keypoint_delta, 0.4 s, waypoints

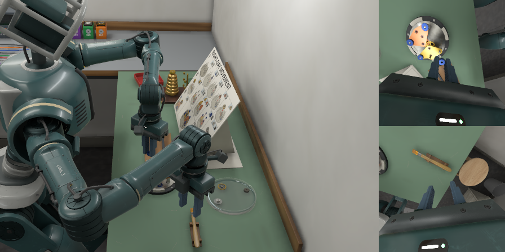R 43 794 833, 0 100 0, 70 0 -71, 40. L -85 845 1133, -1 100 1, -86 -1 51, 14. Base. Camera 935, 3 55 84, 100 -5 0

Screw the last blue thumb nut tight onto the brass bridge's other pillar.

R500500500 L501520486506501493495501504 B500500500
